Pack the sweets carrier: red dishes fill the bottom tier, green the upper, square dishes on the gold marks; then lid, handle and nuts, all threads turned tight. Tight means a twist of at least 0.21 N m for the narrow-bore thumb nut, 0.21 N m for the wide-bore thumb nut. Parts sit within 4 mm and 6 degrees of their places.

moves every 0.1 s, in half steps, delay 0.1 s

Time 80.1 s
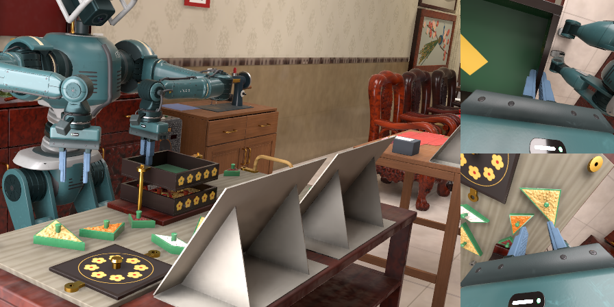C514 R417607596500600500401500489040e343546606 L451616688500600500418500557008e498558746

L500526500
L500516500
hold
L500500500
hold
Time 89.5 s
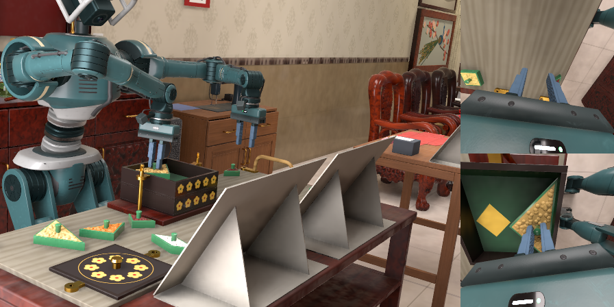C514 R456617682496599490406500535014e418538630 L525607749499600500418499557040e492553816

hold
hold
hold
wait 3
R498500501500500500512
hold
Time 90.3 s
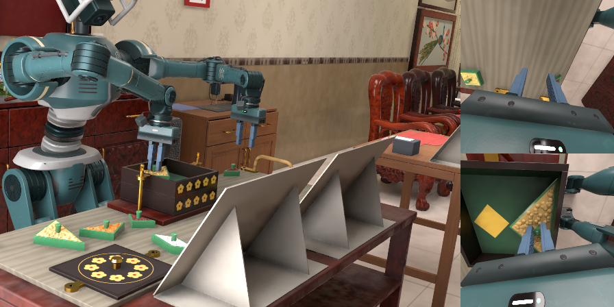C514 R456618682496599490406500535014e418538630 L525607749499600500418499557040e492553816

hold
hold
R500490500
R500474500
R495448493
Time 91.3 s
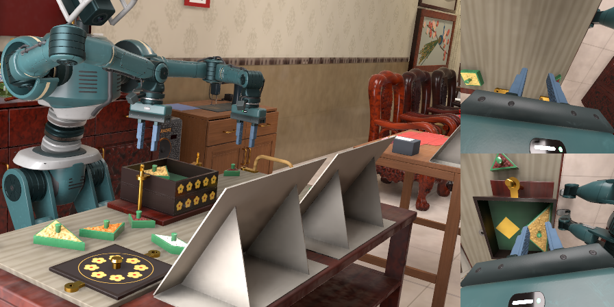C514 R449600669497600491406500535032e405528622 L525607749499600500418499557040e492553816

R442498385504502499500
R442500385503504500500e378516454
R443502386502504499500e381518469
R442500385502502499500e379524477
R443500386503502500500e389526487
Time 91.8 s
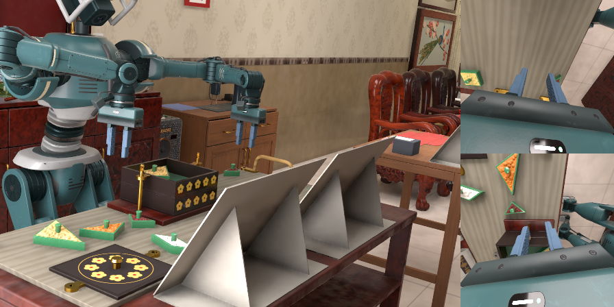C514 R432600635499600496407500538032e366534606 L525607749499600500418499557040e492553816

R443500386503502500500
R443502384502502499500
R444504385503504498500
R446520391
R452544399502502499500
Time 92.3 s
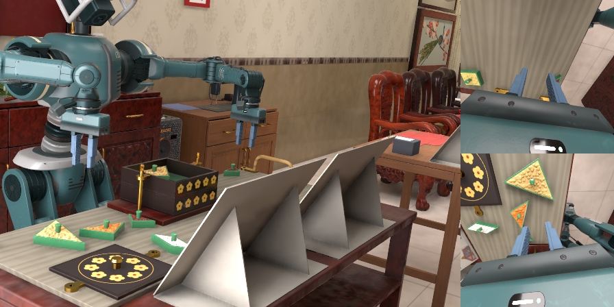C514 R418601607500600499408500540032e345541606 L525607749499600500418499557040e492553816

R461572420
R474598445500502500500e491518501
R488596472e508510497
R498570490
R502538499
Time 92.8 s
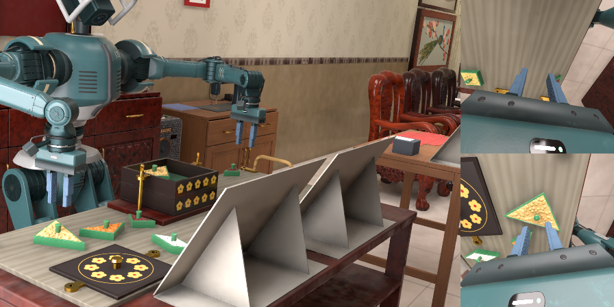C514 R409622592500600500409499541032e338547607 L525607749499600500418499557040e492553816

R501514502
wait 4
R500500500
hold
R502500499
hold
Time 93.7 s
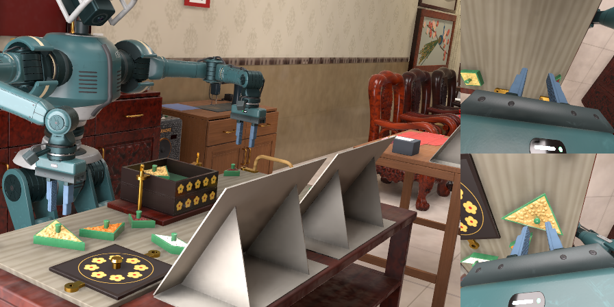C514 R410625592500600500409500541032e339548607 L525607749499600500418499557040e492553816

hold
hold
R499512498
R499524498
R499536498
R499542498
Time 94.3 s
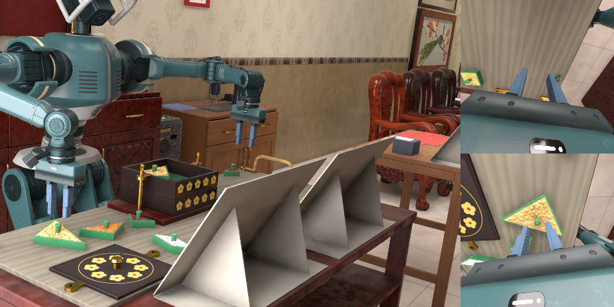C514 R410628592500600500409500541032e341549606 L525607749499600500418499557040e492553816

R499538498
R500528500
R500514500
hold
hold
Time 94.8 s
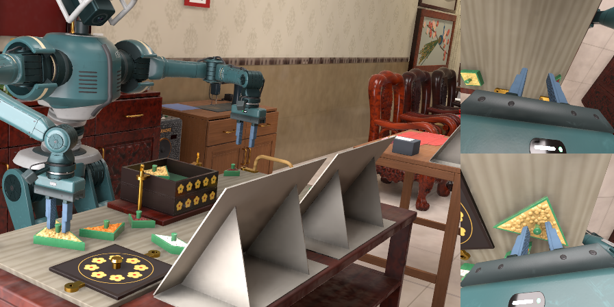C514 R409636591500600500409500541032e342550606 L525607749499600500418499557040e492553816

R500500500502502499468
hold
R500500500500500500500
hold
hold
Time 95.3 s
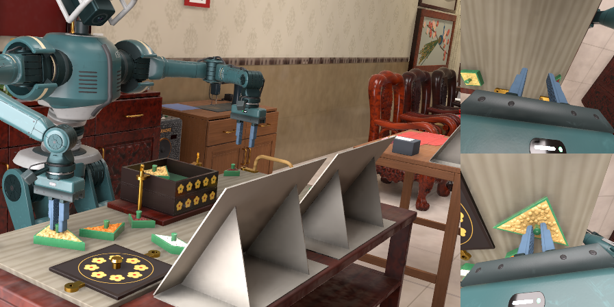C514 R409635591500600500409500541015e342550606 L525607749499600500418499557040e492553816

hold
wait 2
R500482500
R500456500
R502418499
R501390502
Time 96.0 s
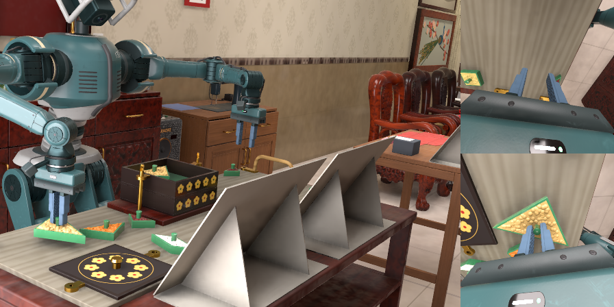C514 R409629591500600500409500541014e341550606 L525607749499600500418499557040e492553816

R507374514500498500500
R518378529500496500500e500468503
R539398556500494500500
R557422582500492503500
R570458600500490503500
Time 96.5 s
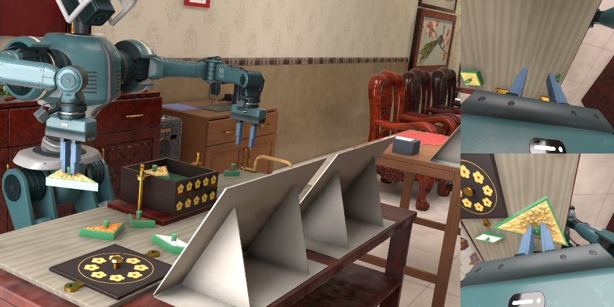C514 R416600600501600500408501538014e339543607 L525606749499600500418499557040e492553816

R575484604500490500500
R575496608502490499500e590470496
R577500610502490499500e602468502
R579500610500488500500e609472509
R577500607500488500500e613478519
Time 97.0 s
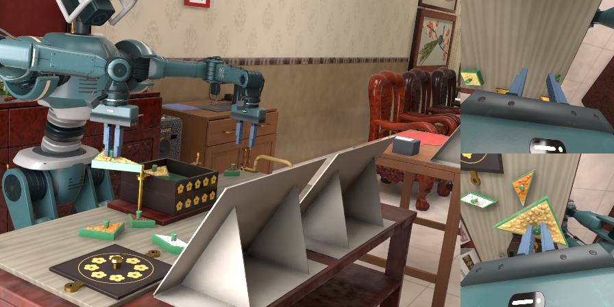C514 R436596629500600500404500529014e362535605 L525606749500600500418499557040e492553816

R577498607502490499500e613480529
R577498607502490499500e614484538
R578500612502488499500e614488548
R577500610502488499500e612492559
R577500607502490499500e605498566
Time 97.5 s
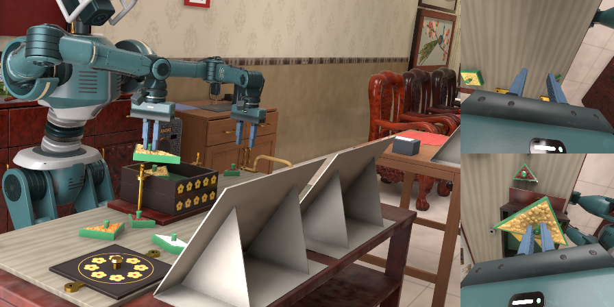C514 R457596658499600500402499519014e394530614 L525607749499600500418499557040e492553816

R578504604499490498500e601504576
R574518602499490498500e592510580
R566530591502492499500
R544538560502494499500
R521538527
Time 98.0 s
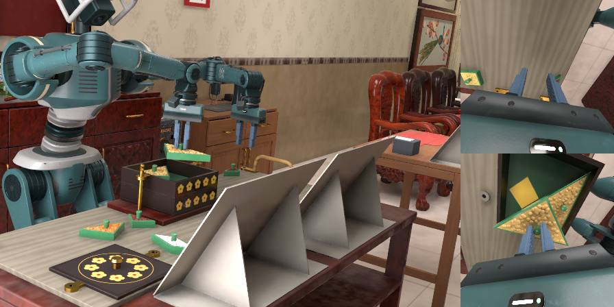C514 R476601684499600500401499510014e419532634 L525607749499600500418499557040e492553816

R508524504
hold
hold
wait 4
R500506500
R502514499
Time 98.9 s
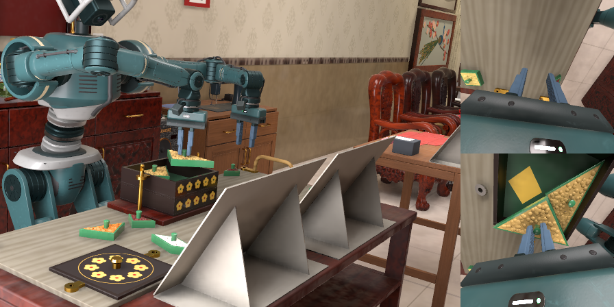C514 R477605686500600500400500510014e423535637 L525607749499600500418499557040e492553816

R502524499
R502532499
R500530500
R501524502
R501522502
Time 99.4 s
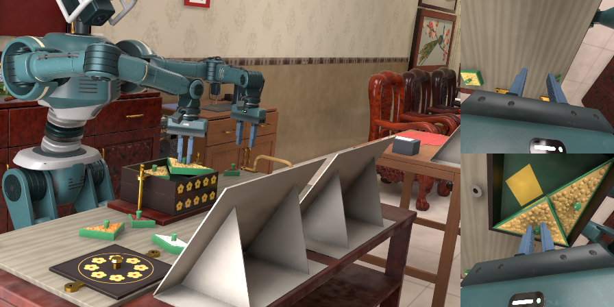C514 R478612686500600500400500510014e424538637 L525607749499600500418499557040e492553816

R501522502
R501522502
R501518502
R500510500
hold
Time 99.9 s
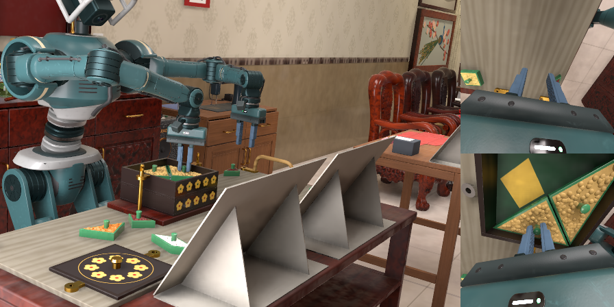C514 R478618686500600500400500510014e425542638 L525607749499600500418499557040e492553816

hold
R500502500500500500512
hold
hold
hold
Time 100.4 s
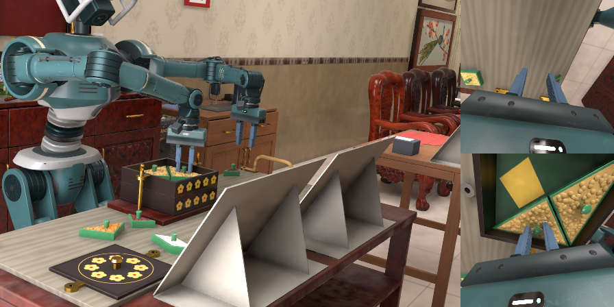C514 R478618686500600500400500510027e425542638 L525607749499600500418499557040e492553816

R500490500
R500474500
R501462487500502500506
R499458464500506500500
R499466432500512500500
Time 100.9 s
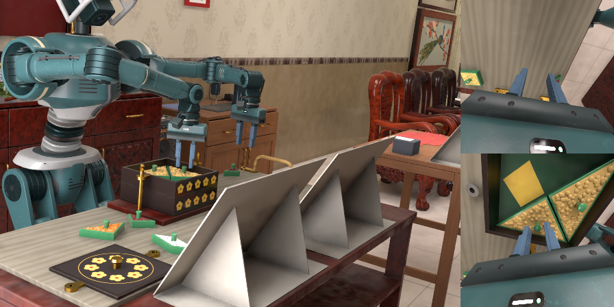C514 R478614685500600500401500510031e424540637 L525607749499600500418499557040e492553816

R499484401500516500500
R501498382500520500500
R502500377500520500500e456502455
R501500372500520500500e458500461
R501500375500520500500
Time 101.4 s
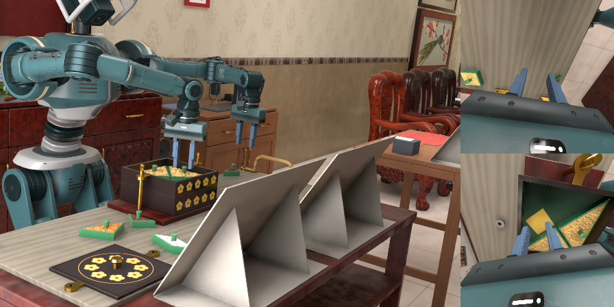C514 R478609659500600500403500525032e413538625 L525606749499600500418499557040e492553816

R501500375500522500500
R501500375500522500500
R501500375500522500500
R501500375498520501500
R501506375498520501500
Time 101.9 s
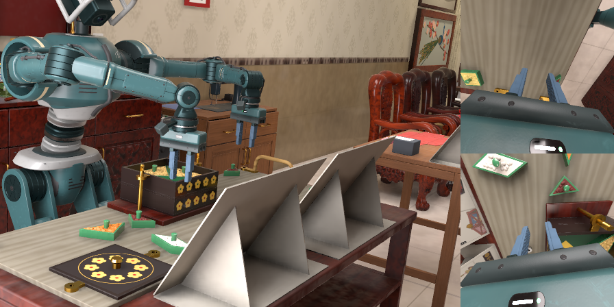C514 R478609625500600501410500544032e404541618 L525607749499600500418499557040e492553816

R503516378500520500500
R502536394499518498500
R502562416499514498500
R502572443497510500500
R503560473
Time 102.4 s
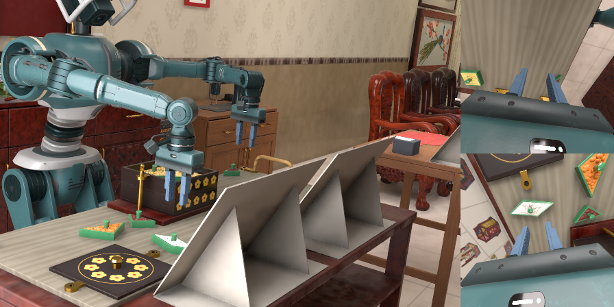C514 R477617595500600501419500558032e407550619 L525606749500600500418499557040e492553816

R504536495
R502514503500500500500
hold
hold
hold
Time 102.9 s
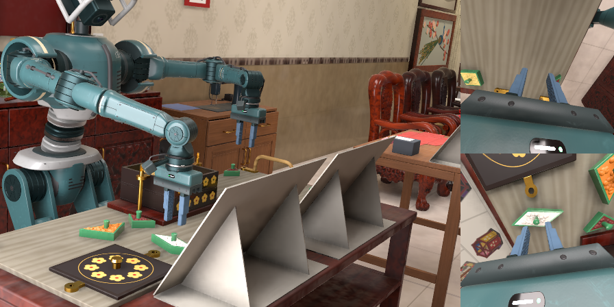C514 R478625592500600500420500560032e410555621 L525607749499600500418499557040e492553816

hold
R500510497
R502524499500502500500
R502536499
R502540499
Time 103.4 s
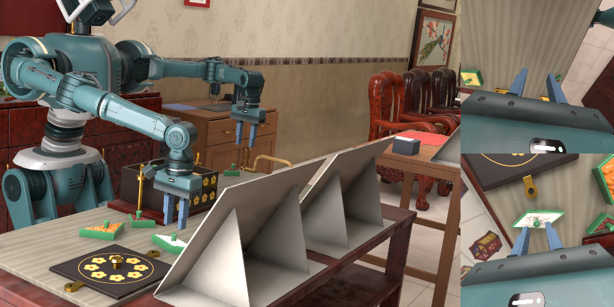C514 R478630592500600500421500561032e412558623 L525607749499600500418499557040e492553816

R500536500
R500528500499502498500
R500514500
R500504500500500500500
hold
